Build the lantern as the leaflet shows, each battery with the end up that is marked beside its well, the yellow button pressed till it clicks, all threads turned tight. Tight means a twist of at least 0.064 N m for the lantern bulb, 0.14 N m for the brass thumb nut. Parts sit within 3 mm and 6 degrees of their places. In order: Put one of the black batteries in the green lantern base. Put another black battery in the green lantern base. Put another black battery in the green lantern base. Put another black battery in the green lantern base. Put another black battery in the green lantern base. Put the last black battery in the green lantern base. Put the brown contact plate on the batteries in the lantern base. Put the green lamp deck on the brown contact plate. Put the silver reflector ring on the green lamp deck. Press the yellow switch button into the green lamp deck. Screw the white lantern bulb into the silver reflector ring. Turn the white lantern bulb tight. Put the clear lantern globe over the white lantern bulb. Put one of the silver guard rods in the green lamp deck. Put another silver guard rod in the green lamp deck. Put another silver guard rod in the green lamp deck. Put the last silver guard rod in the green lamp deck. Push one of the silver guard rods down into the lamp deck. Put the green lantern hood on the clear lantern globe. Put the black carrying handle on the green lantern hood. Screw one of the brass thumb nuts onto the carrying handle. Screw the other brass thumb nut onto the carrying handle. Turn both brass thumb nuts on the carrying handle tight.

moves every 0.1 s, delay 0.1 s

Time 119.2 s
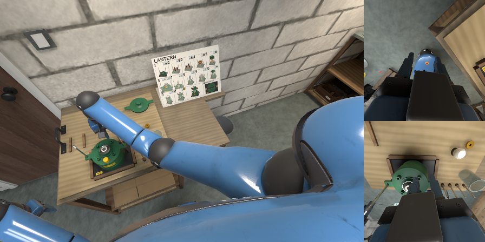C556 R419665345499600500583501556029e486619301 L364685260492600503553502585054e438653227

R544521536500470499500
R541519529500471499500
R531519520500477499500
R518519511500487500500
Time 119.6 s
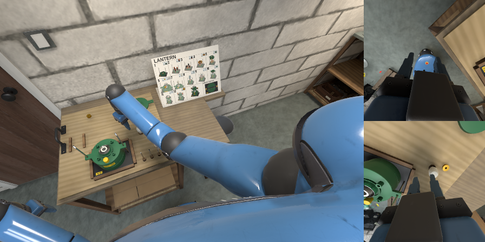C556 R438675363499600499550501587029e497625309 L364685260492600503553502585054e438653227

R507515504501495500500
hold
R500501499
R500499500500500500500
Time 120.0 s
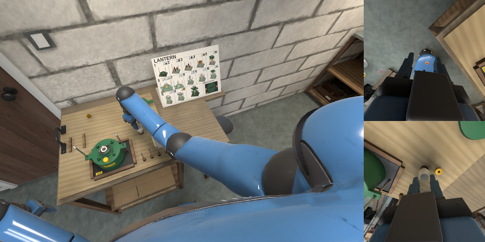C556 R441680364500600500543500591029e498626308 L364685260492600503553502585054e438653227

hold
hold
R500500499500500500523
R500500499
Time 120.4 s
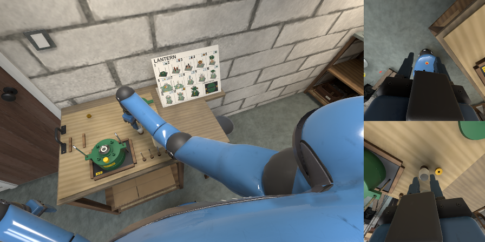C556 R441680364500600500542500591029e498626308 L364685260492600503553502585054e438653227

hold
hold
hold
hold
hold
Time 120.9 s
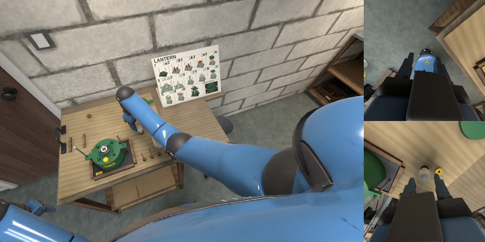C556 R441680364500600500542500591052e498626308 L364685260492600503553502585054e438653227

hold
R500504500
R500512500
R500517500
R500516500
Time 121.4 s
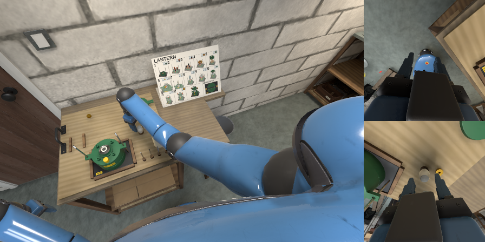C556 R441684364500600500542500591052e498626309 L364685260492600503553502585054e438653227

R500513500
R500511500
R500507500
hold
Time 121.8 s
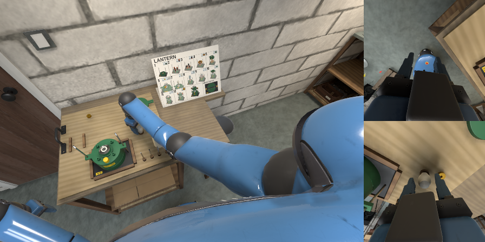C556 R441689364500600500542500591052e498625309 L364685260492600503552502585054e438653227

R501500500
hold
hold
R500500500500500500476
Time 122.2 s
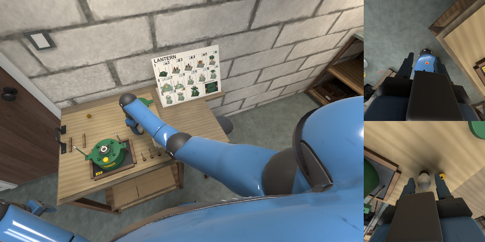C556 R441690365500600500542500591052e498626309 L364685260492600503552502585054e438653227

hold
hold
hold
hold
hold
